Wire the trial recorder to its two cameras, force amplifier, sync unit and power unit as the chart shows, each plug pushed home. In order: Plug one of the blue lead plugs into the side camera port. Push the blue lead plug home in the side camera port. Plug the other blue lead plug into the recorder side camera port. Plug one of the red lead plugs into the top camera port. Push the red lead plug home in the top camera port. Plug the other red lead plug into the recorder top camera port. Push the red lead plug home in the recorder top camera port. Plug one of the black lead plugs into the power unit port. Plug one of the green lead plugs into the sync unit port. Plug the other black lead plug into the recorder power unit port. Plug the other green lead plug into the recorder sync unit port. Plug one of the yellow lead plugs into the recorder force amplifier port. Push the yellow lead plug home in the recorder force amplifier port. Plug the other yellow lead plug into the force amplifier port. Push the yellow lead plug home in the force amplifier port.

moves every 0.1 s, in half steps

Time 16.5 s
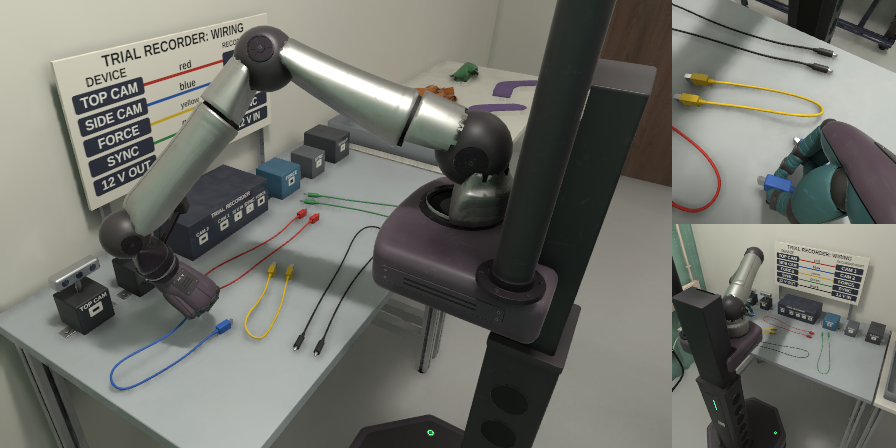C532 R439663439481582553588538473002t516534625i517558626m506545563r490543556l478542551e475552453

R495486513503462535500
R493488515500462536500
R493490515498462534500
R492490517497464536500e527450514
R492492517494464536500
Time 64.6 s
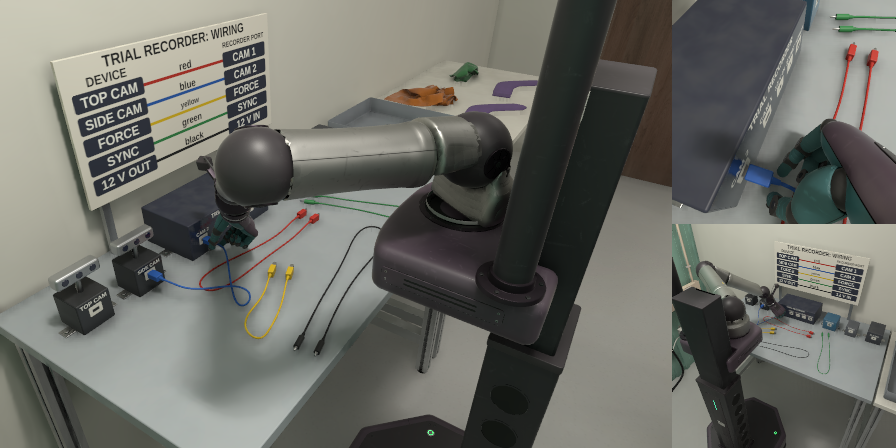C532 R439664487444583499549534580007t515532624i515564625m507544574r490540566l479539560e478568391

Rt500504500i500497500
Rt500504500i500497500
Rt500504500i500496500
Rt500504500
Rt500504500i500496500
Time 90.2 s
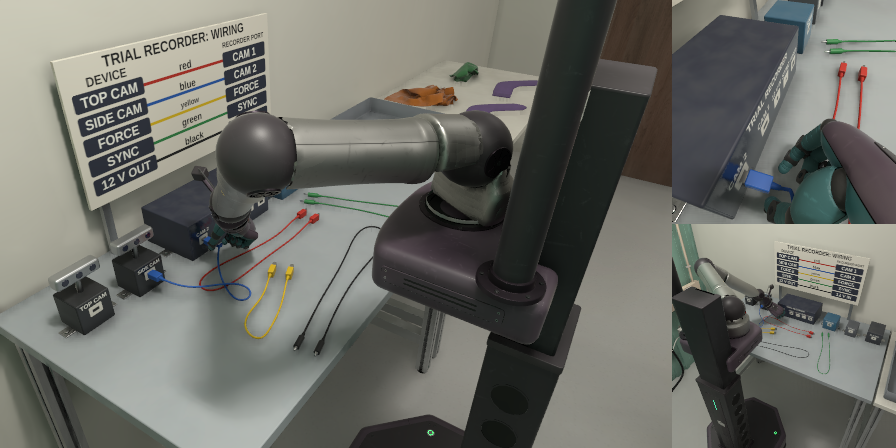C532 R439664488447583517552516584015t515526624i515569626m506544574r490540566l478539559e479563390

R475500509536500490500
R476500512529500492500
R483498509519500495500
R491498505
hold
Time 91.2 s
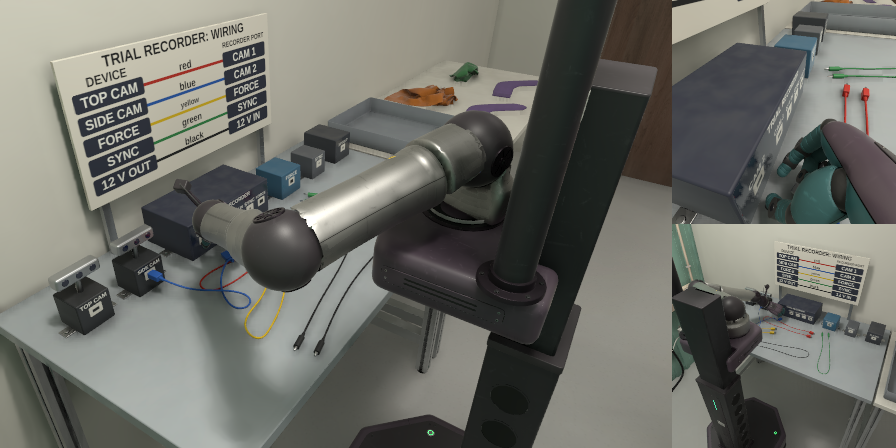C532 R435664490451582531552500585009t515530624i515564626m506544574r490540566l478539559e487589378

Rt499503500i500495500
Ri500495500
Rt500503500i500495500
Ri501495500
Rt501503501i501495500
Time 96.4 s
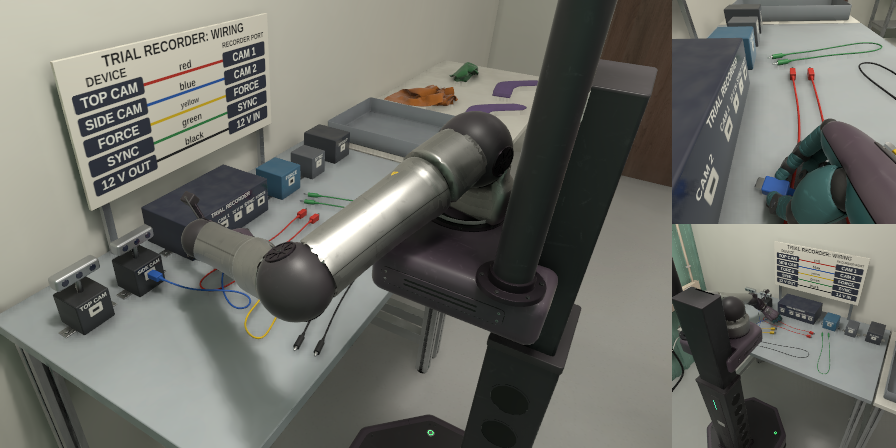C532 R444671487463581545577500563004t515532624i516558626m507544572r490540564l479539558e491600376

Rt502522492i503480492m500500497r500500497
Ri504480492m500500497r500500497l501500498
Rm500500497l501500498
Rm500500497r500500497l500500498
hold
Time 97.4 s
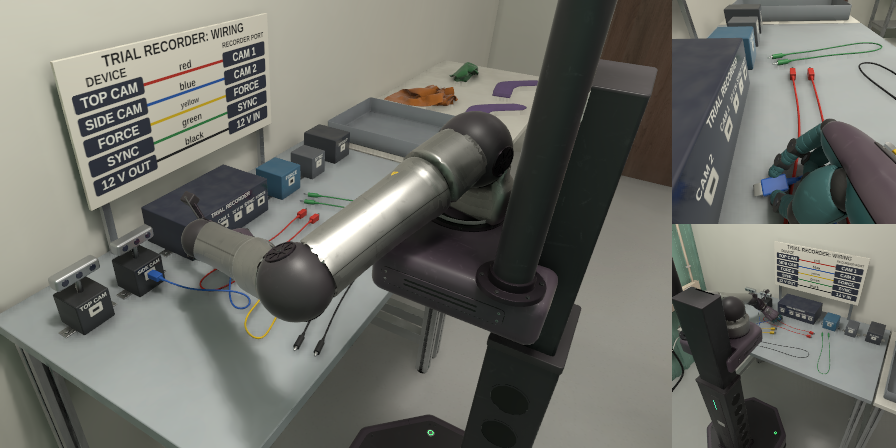C532 R444671487463581545577500563002t512534624i521558626m507544563r490541557l479540552e491600376

Rt505516495i495482492
Rt503508497i500492496m500500502r500500503l500500502
Rt502498500i500504499m500499508r500499504l501499506
Rt502494500i499508500m500499506r500499508l500499504
Ri499508500r500499506
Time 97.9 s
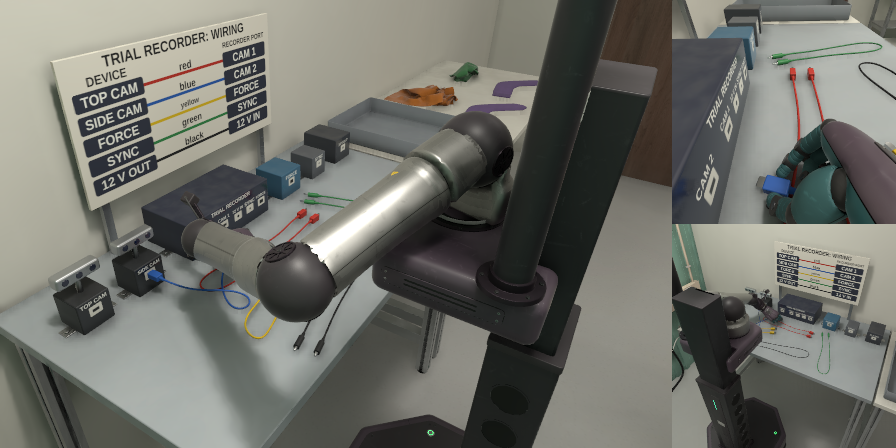C532 R444671487463581545577500563009t515529624i516564625m507544569r490540563l479539557e491600376

Rt501495500i499506500m500500502l500500502
Rt500498500i499502500r500500502l501499502
Rm500500502l501499502
R509490492t500501500i500499500m499500502l500500502
R520474478
R532462466m500500502
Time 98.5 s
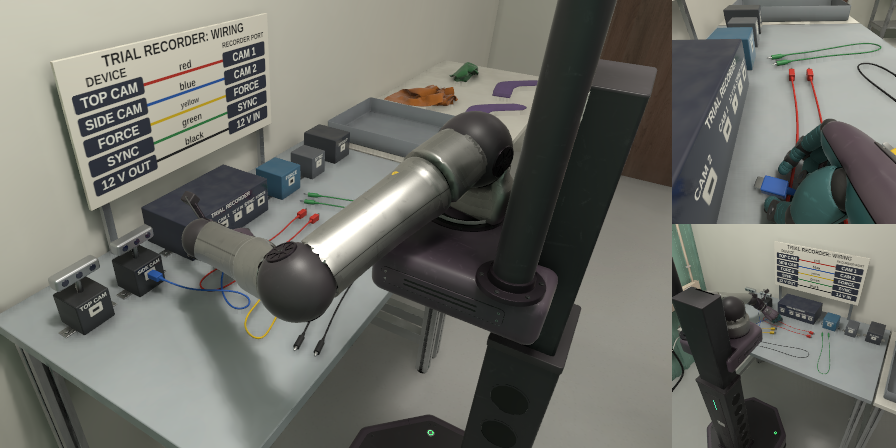C532 R445670486463581545577500564014t515527624i515567625m506544572r490540566l478539560e492599375

R535458462m500500502
R530466468m500500502
R520478480
hold
hold
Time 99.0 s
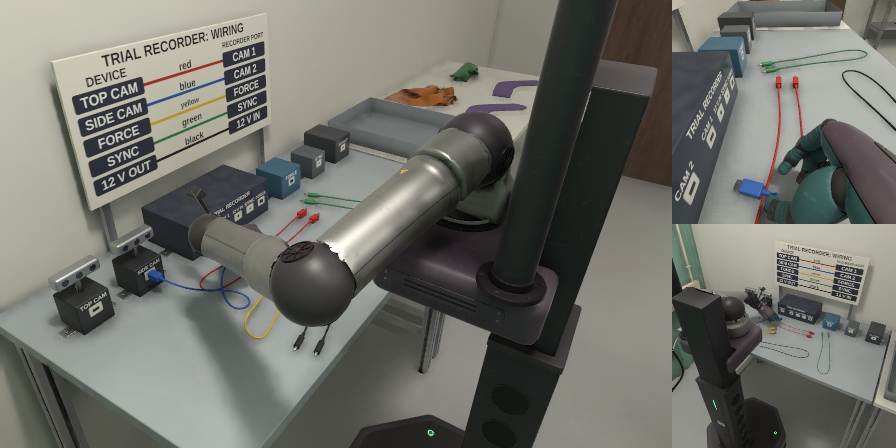C532 R450664480463581545577500564013t515527624i515567625m506543574r490540566l478539560e496594368

hold
hold
R494502511
R487506520500498500500
R479510530
R478516531500496500500
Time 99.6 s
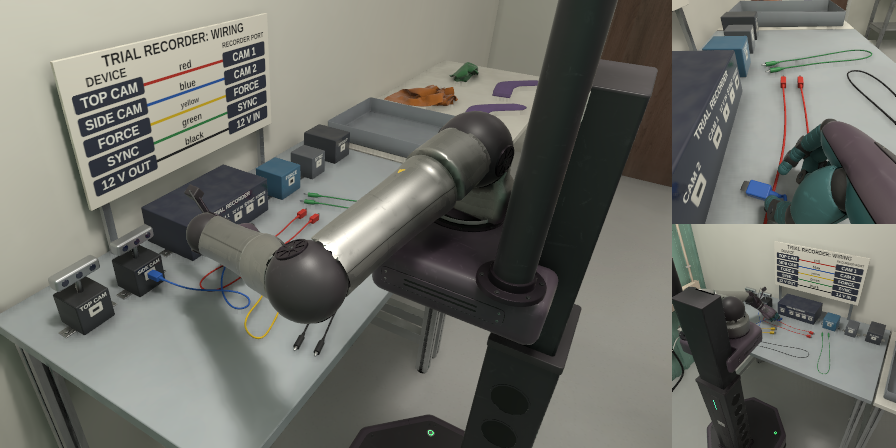C532 R448665482462581545577500564013t515527624i515567625m506543574r490540566l478539560e494595370

R482522529
R484528523502496501500
R489530517
R494528511
R499520507
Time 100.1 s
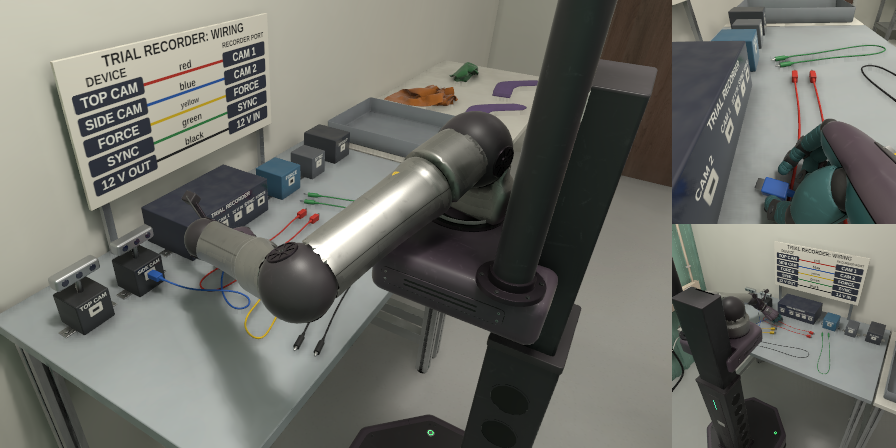C532 R445670487461580545576500565013t515527624i515567625m506543574r490540566l478539560e492599375

hold
hold
Rt499504500i500496500
hold
Rt500504500i500495500
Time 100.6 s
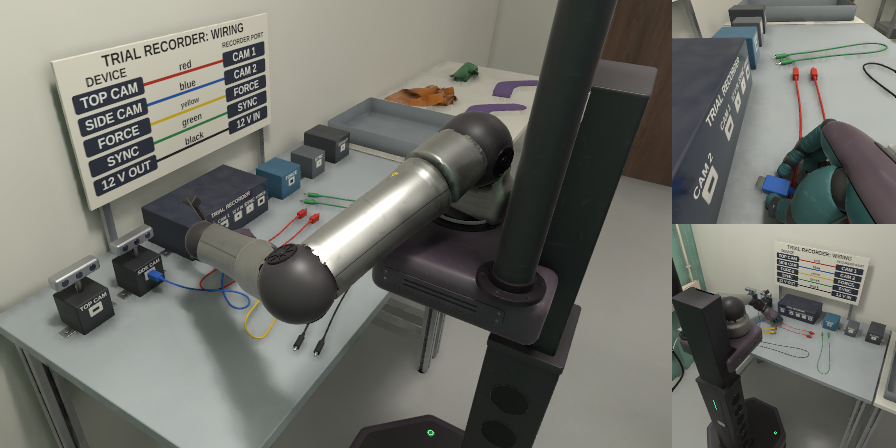C532 R445671487461580545576500565009t515530624i515564625m506543574r490540566l478539560e491600375

Rt500504500i500495500
Ri500495500
Rt500504500i501495500
Rt500503499i501496499l501500499
Rt501510497i502490496m500500497r500500498l501500498
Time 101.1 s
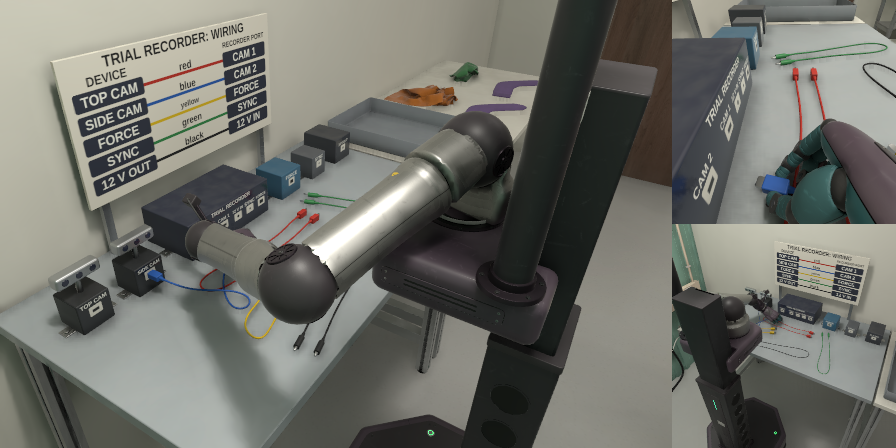C532 R445671487461580545576500565005t515532625i516561626m506543574r490540566l479539560e491600375

Rt501516494i502484493r500500497l501500497
Rt501514495i502487495m500500497
Rt501508498i501493498m500500497r500500497l501500497
Rt501506498i501495498m500500497r500500497
Rm500500497l500500498
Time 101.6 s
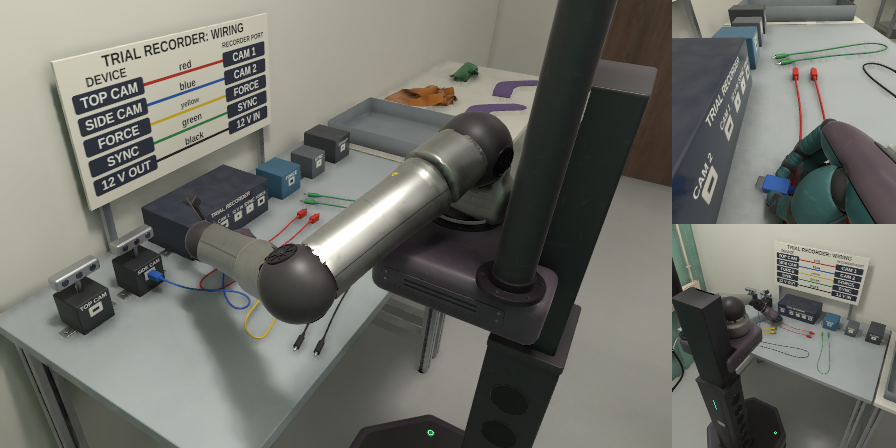C532 R445671487461580545576500565004t515532624i516560625m506544569r490540561l479539555e491600375

Ri501494498m500500497r500500497l500500498
Rm500500497l500500498
hold
Rm500500497r500501498l500501498
R502494501
R501476498502494501500t501507498i501493498m500501498
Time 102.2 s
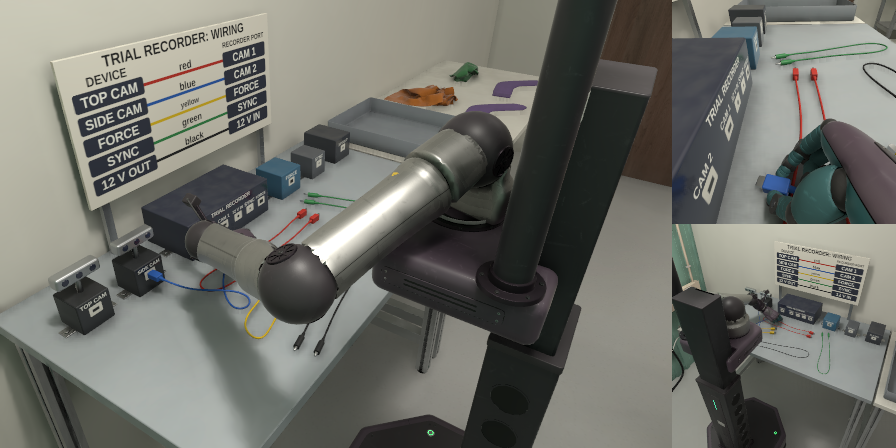C532 R445671487461580545576500565004t515532624i516560625m506544564r490541558l479540552e491600375

R497454498500486503500m500501498r499501499l500501499
R491442495503474505500t501508498
R482442496504466508500r500501499l500501499
R477464500505466507500
R472486506503474505500t501507498r500501499
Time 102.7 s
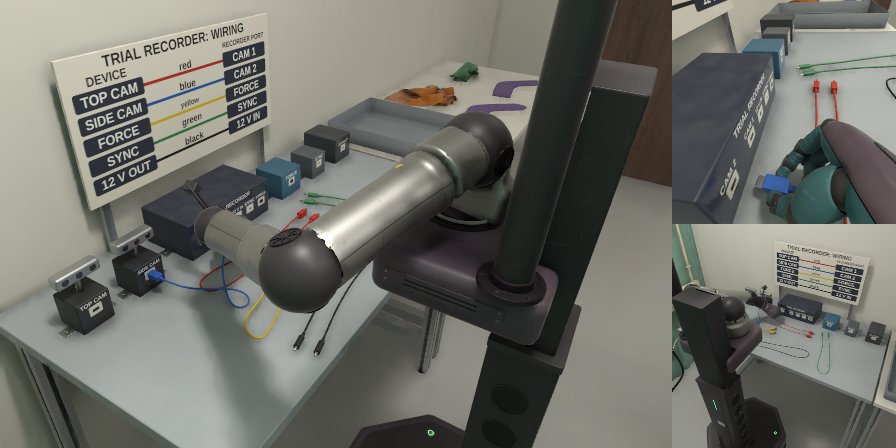C532 R442662486452578539564501577005t515533624i516560625m506545563r490542557l478541551e492592372

R478500508502484504500
hold
hold
hold
hold
R493502505
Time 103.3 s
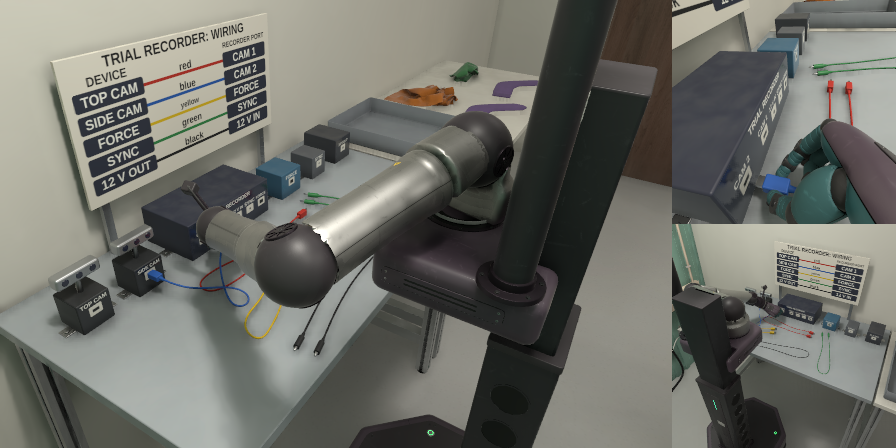C532 R438662487448577537559501581005t516533624i516560625m506545563r490542556l478541551e491591373

R488502509501498498500
R487502510
hold
R498500503500500500500
hold
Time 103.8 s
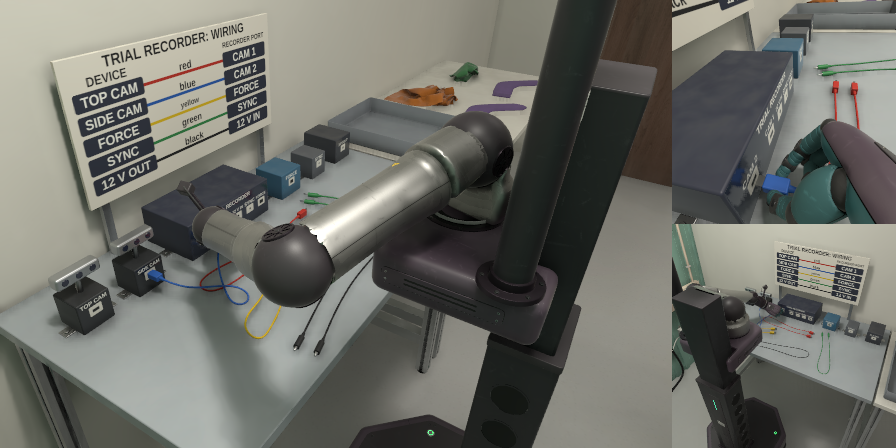C532 R436663488449578537558500581005t516533624i516560625m506545563r490542556l478541551e490592374

hold
hold
R502498501498502499500
R500496503
R498496503498502496500
hold
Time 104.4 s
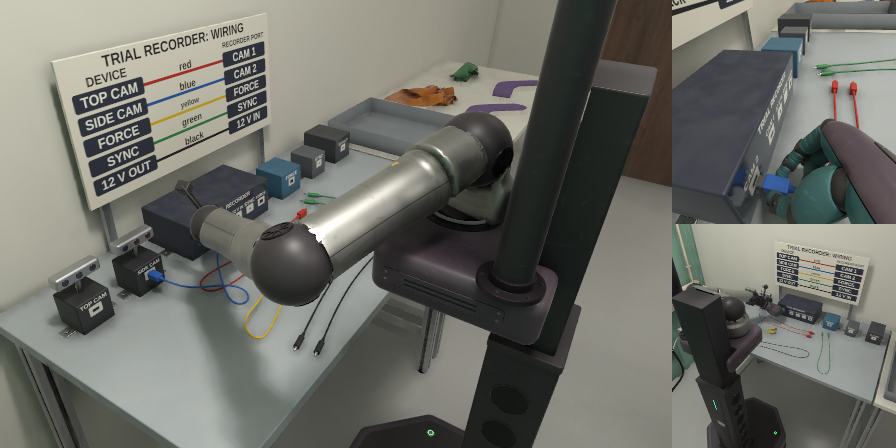C532 R436663488450579537559500581005t516533624i516560625m506545563r490542556l478541551e490592375

R498498503
R498498503500500500500
R496498505
R493500505
hold
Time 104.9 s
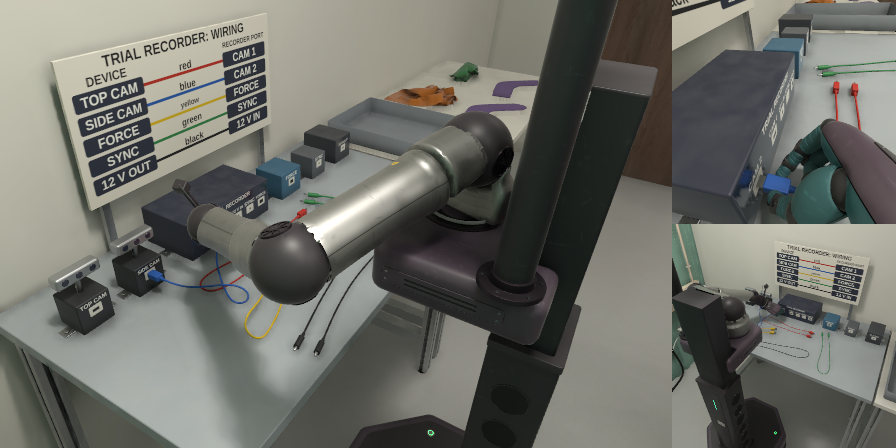C532 R435663489450579537559500581005t515533624i516561625m506545563r490542556l478541551e489592376

Rt502508498i501491498r500501499
Rt503510497i502489497
Rt503512497i502487496
Rt503514496i502485495
Rt503516495i502484494
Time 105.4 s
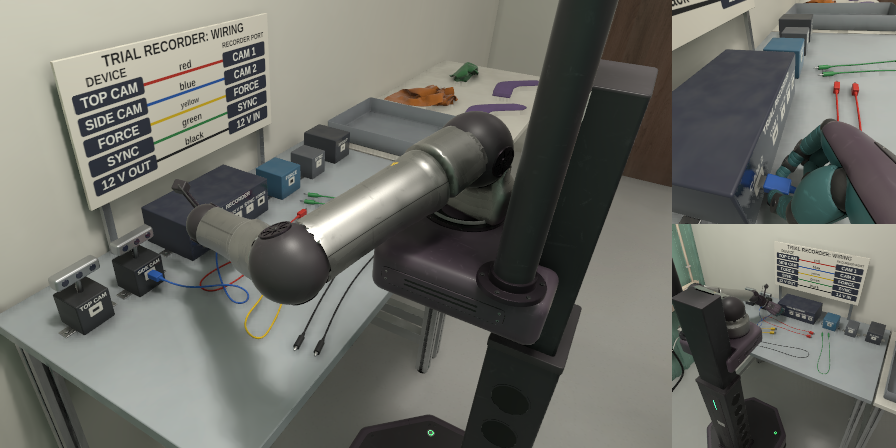C532 R435663489451579537559500581004t515534624i516560625m506545563r490543556l478541551e489593376

Rt504521492i504479491
R496498505t505528488i506472487
R492496507t505529487i506471486
R488496509
R485498509i506471486
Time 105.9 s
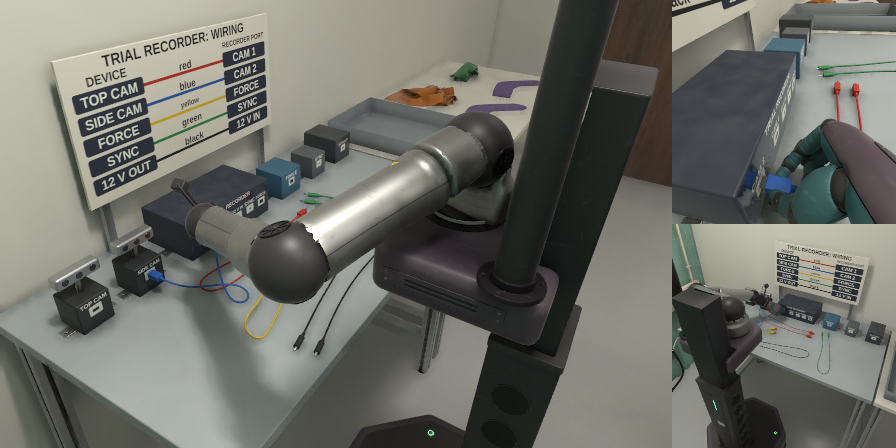C532 R434663489451579537559500580003t514535623i516560625m506545563r490543556l478541551e488593376

R483498509
R483500509t508528488
R480500510
R478500508
Rt507528488i506470485
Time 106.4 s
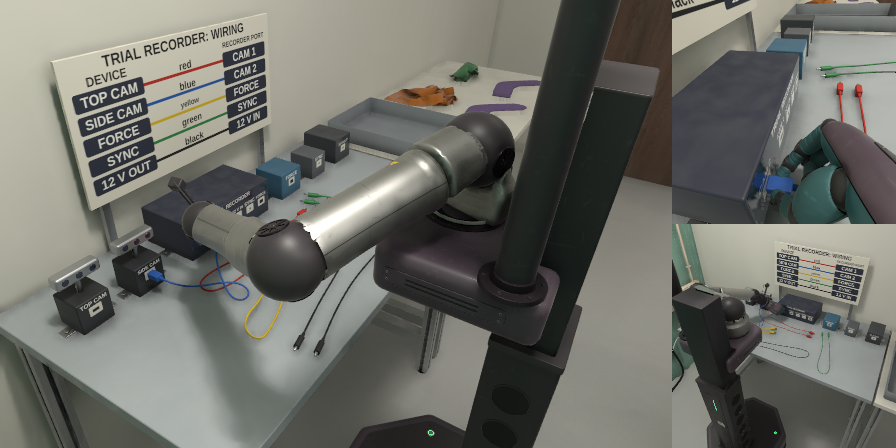C532 R433663490451579537560500580002t512535623i516560625m506545563r490543556l478541551e487593378

R485500506
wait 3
R492500504t507522492i505475490
R496500502t507517494i504480492
R500500500t506514496i503483494
R503498500t506511497i503485495
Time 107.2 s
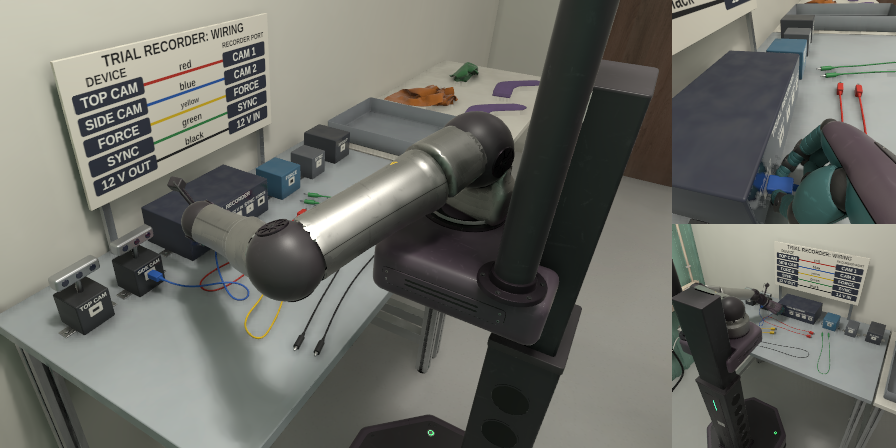C532 R433662490451579537560500580002t512535623i516561625m506545563r490543556l478541551e488593378

Rt505510497i502487495
R503498500t503507498i501491497
Rt501503499i500497499
R503496500t499499500i499501500
R507482498i500501500
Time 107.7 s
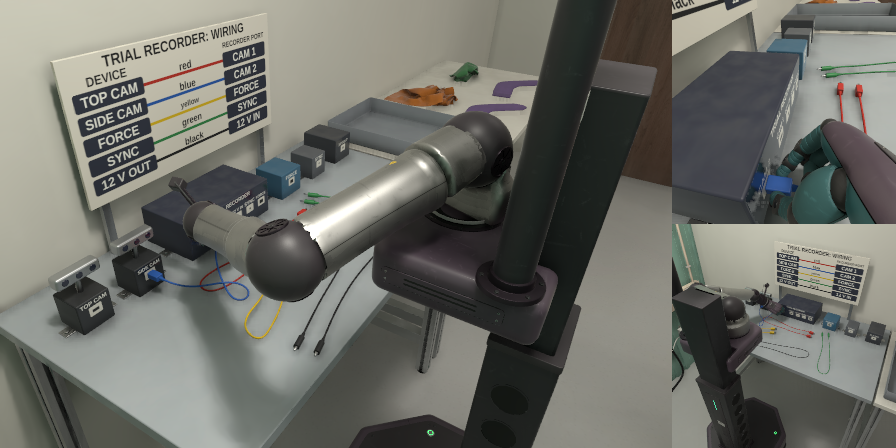C532 R433662490450579537559500581006t512533623i515562625m506545563r490543556l478541551e488593377

R515466491
R529452482
R541450474
R537464478t502500500m500499505r500498504l500500503
R524480486t502499501m500499504l500499503
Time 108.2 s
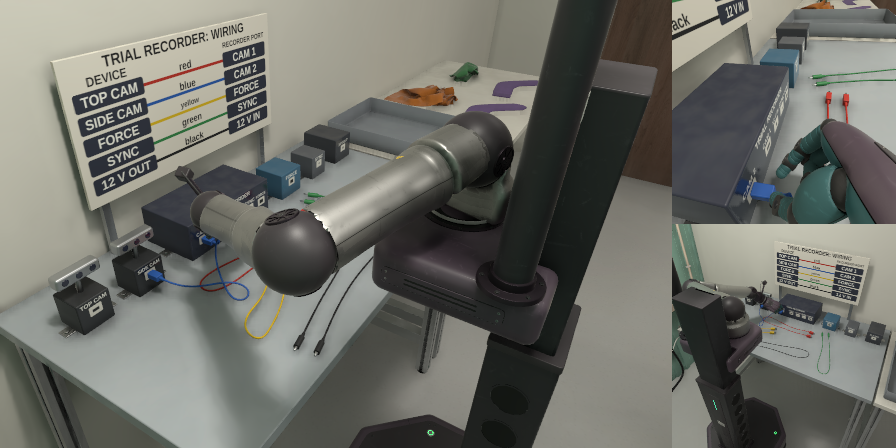C532 R438655486450579536559500581005t513533623i516562625m506544565r490542557l478541552e491586372

Rm500499508r500498507l501498506
Rt502499501m500500505l500499504
Rm500500503r500500504l500500503
Rm500500502r500500502l500500502
R504498501500502500500t500497500i499502500m500499503r500500502
R511490509500512500500r500500502
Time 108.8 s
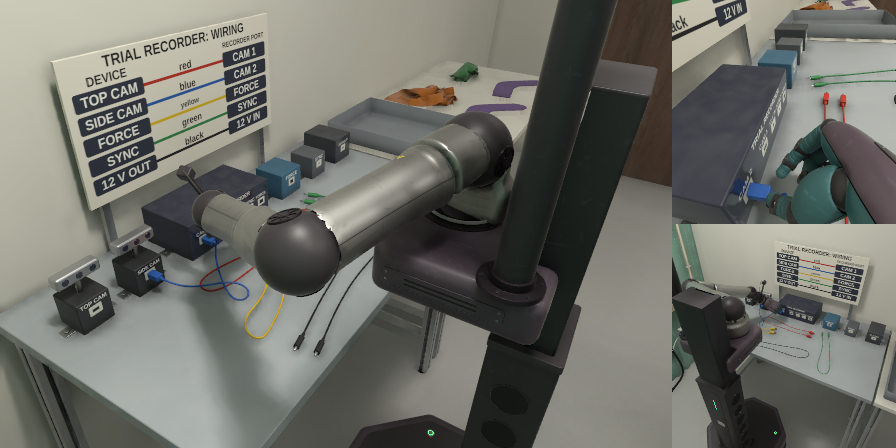C532 R439654486450579537559500581007t515531625i516563625m507543572r490541564l478540558e492585371

R518484516498526499500m500500502l501500501
R526482525498538499500m500501501
R533486533497546498500
R536490538497550498500l500499501
R539494541497550498500
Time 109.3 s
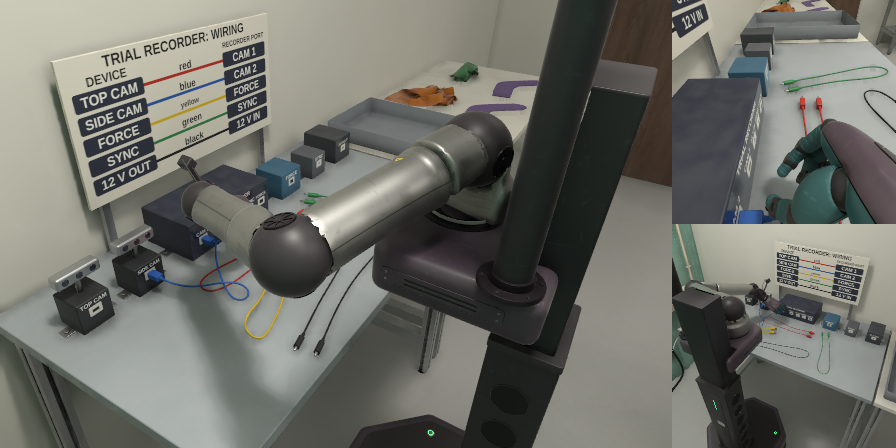C532 R444652491461580546576500565010t515529624i515564625m507543574r490541566l479539559e489589375

R541496542497550498500
R542498543497550498500
R543500546497550498500
R544502547496550499500
R543504549496550499500
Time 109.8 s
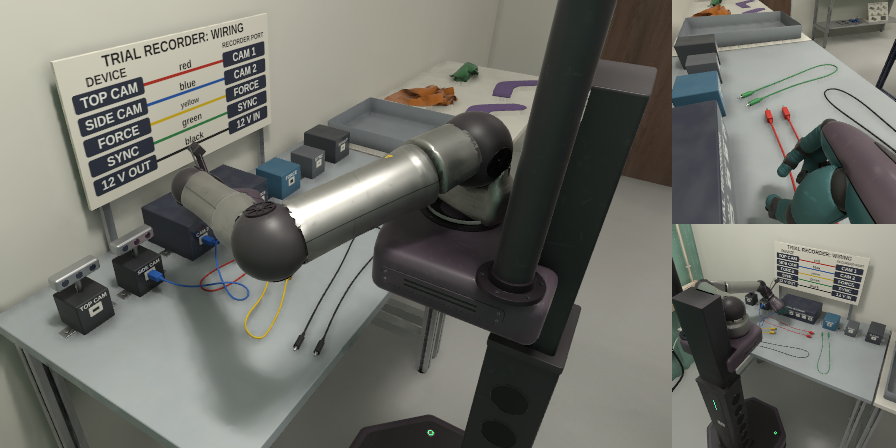C532 R452652499479581554593500536010t515529624i515564625m507544574r490541566l479539560e482591386

R546504549496550499500
R546506549496550499500
R545508550496550499500
R545508550494550501500
R546510551496550502500
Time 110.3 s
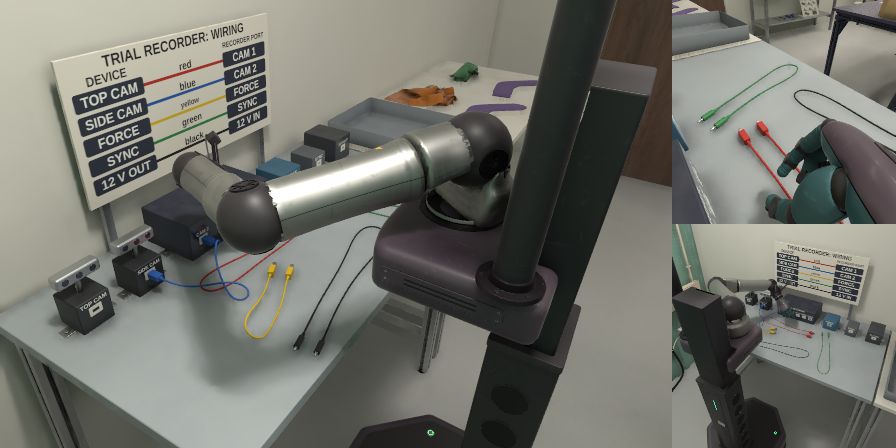C532 R461653509499583556600500503010t515529624i515564625m507544574r490541566l479539560e474591402

R546510551496550502500
R546512551496550502500
R546516551496550502500
R546518551494550501500
R546522551496550502500
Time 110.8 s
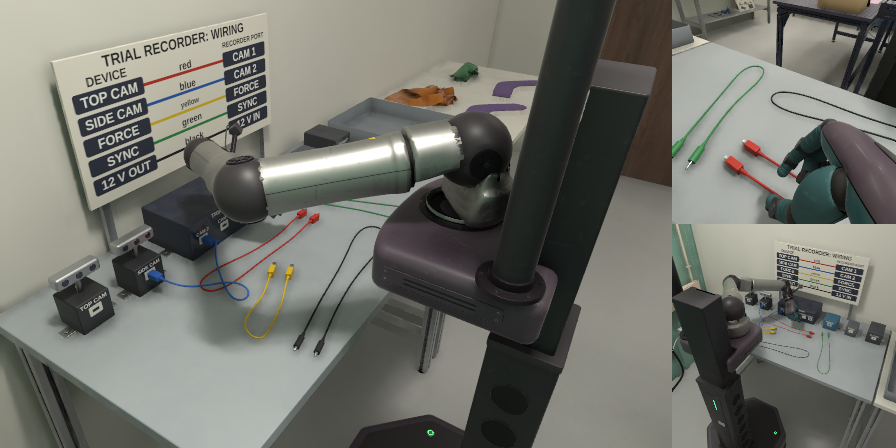C532 R470656519516584551595501469010t515529624i515564625m507544574r490541566l479539560e470592421

R546526551496548502500
R543534546497540500500
R534538537497528500500
R524532524499516502500
hold
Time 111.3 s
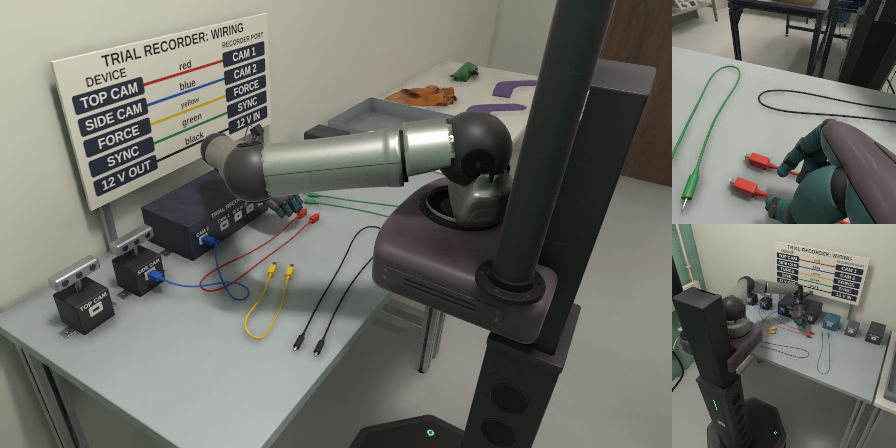C532 R478663527528586544584500446010t515529624i515564625m507544574r490541566l479539560e470594439

hold
hold
hold
R509502512
R516506522
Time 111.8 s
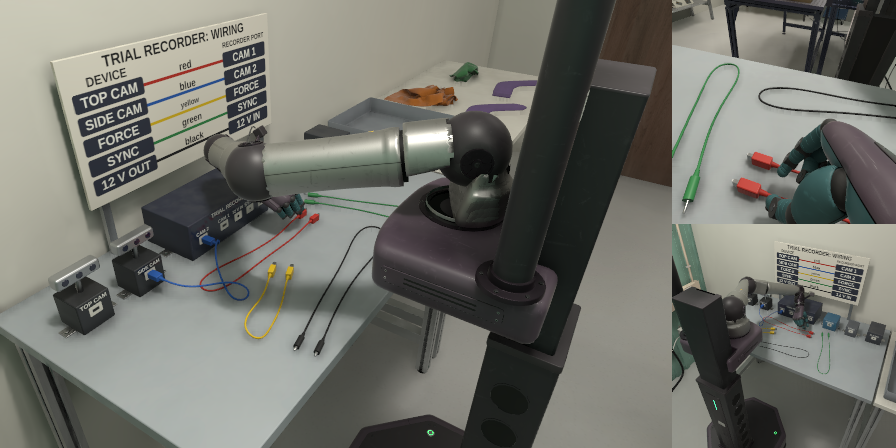C532 R479664528528586543584500445010t515529624i515564625m507544574r490541566l479539560e470594440

R521510532
R524516534
R522522530
R519528525500502500500
R514530518
